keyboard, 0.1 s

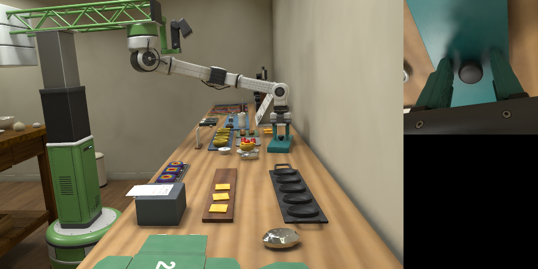R 363 345 1530, 0 100 0, 94 0 -34, 47. Base. Camera 386, -1 20 98, 100 6 0

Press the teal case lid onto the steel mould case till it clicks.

> x28
